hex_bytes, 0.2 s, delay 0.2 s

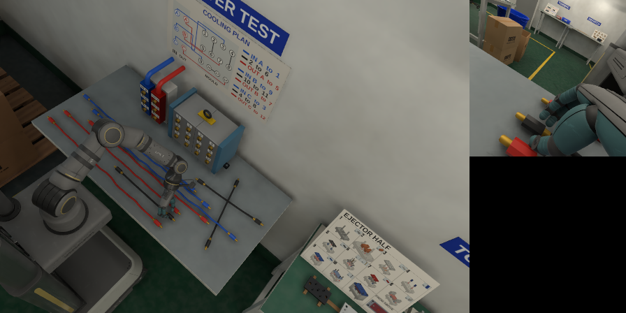R -10 1369 530, 22 94 -27, -62 -8 -78, 24, tips 12 21 104, 18 58 105, 4 57 105. Base. Camera 1392, 17 84 51, 98 -19 0

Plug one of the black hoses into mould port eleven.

7F480281C800800800B39800800800800800800800800800800800800
